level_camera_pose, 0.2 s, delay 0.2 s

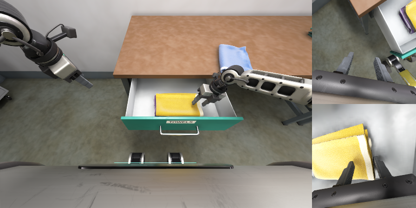R 233 475 303, -26 97 1, 97 26 0, 52. L -274 286 287, 7 97 25, 72 13 -68, 53. Base. Head 0 58. Camera 1179, 0 85 53, 100 0 0
R558619326474597501597526500052 L432572322507597525572513432053 B500500500 E500500

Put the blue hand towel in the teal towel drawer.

R558613326478598500598522500055
